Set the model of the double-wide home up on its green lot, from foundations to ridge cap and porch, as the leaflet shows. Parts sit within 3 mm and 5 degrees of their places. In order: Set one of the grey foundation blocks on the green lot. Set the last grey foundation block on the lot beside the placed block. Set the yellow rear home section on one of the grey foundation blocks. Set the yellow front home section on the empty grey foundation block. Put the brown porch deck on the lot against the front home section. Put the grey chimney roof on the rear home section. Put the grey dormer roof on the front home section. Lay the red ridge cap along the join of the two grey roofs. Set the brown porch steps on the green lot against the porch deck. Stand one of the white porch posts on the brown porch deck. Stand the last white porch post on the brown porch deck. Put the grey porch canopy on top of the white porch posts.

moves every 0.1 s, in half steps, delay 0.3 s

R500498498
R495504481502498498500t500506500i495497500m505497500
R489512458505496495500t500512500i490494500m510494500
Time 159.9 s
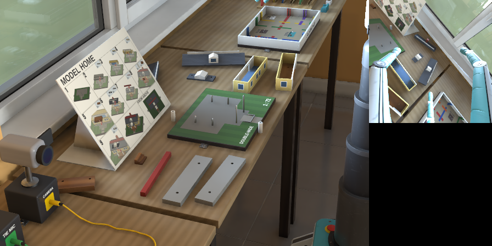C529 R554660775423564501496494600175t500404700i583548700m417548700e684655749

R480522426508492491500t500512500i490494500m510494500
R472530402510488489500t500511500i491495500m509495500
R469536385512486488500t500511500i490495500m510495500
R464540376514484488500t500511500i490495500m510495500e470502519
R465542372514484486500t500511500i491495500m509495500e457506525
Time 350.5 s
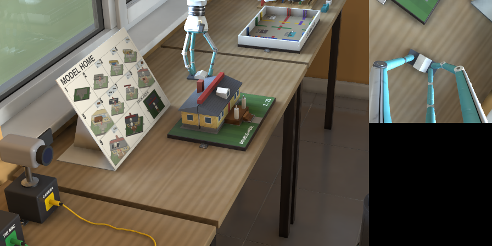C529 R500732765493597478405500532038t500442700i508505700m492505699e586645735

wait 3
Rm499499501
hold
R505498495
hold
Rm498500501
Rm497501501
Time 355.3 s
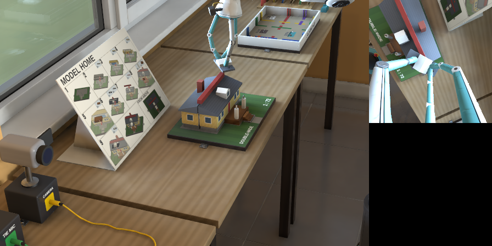C529 R524698711483598500486498599024t500453699i504501700m496501699e621653736

R543532400499558508500t500518497i474486486m525487487e526628344
R531546424499540506500t500511499i481490491m518491492e534598368
R520550451499524504500t500511499
R510550477
R505540495
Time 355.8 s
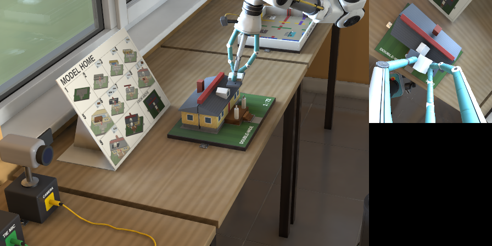C529 R534702689479597508532499595024t500453699i503501700m496501699e625671715

R502524498
R502512500
hold
hold
hold
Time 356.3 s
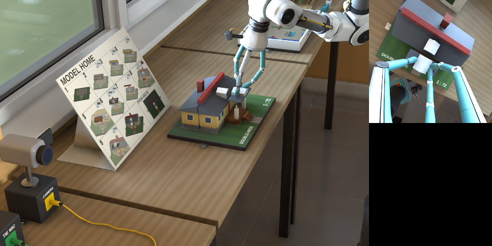C529 R535711684478597510539500592024t500453699i504501700m496501699e629674710

hold
hold
R500496498
R498496500
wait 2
R500498498
hold
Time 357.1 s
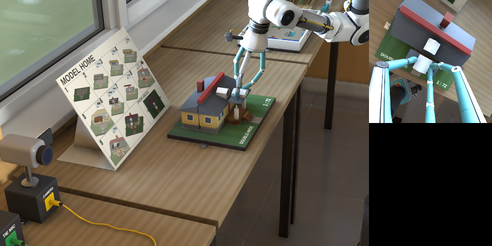C529 R535711685478597510539500592024t500453699i504501700m496501699e629674710

hold
R500500498
R500502498
R498506498500500498500
R498506500
R498508500
R498508500498500498500
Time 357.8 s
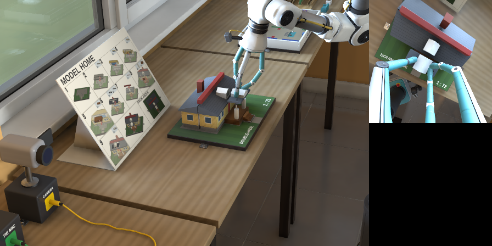C529 R535711685478597510539499592024t500453699i504501700m496501699e629674710

R498508498
R500508498
R500510498
R502510498
R502512498
